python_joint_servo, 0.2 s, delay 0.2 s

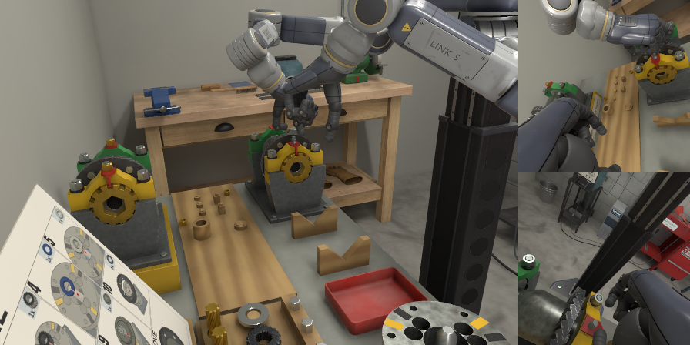R joints 12 96 -96 74 129 -108 -110, 378 -54 211, -2 -12 -99, -100 3 1, 18, tips 17 24 106, 17 70 108, 6 44 74, -10 40 66, -21 39 59. L joints 63 80 -61 104 100 -85 -19, 439 202 289, 0 0 -100, -50 87 0, 27, tips 15 -17 124, 15 -76 125, 6 -43 74, -10 -40 66, -22 -39 60. Torso joints 634. Base. Camera 720 835 505, -25 -89 -39, -96 29 -5
right.servo_j([0.206, 1.669, -1.673, 1.292, 2.247, -1.880, -1.926])
right.gripper.move(0.018)
right.move_thumb(0.017, 0.024, 0.106)
right.move_index(0.017, 0.070, 0.108)
right.move_middle(0.006, 0.044, 0.074)
right.move_ring(-0.010, 0.040, 0.066)
right.move_little(-0.021, 0.039, 0.059)
left.servo_j([1.099, 1.401, -1.070, 1.816, 1.740, -1.485, -0.340])
left.gripper.move(0.027)
left.move_thumb(0.015, -0.017, 0.124)
left.move_index(0.015, -0.076, 0.125)
left.move_middle(0.006, -0.043, 0.074)
left.move_ring(-0.010, -0.040, 0.066)
left.move_little(-0.022, -0.039, 0.060)
torso.move(0.634)
base.move(0.000, 0.000, 0.000)

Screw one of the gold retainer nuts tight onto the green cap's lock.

right.servo_j([0.205, 1.664, -1.677, 1.291, 2.243, -1.877, -1.927])
right.gripper.move(0.021)
right.move_thumb(0.017, 0.022, 0.110)
right.move_index(0.016, 0.074, 0.114)
right.move_middle(0.006, 0.043, 0.074)
right.move_ring(-0.010, 0.040, 0.065)
right.move_little(-0.021, 0.039, 0.060)
left.move_ring(-0.009, -0.040, 0.066)
left.move_little(-0.021, -0.039, 0.059)
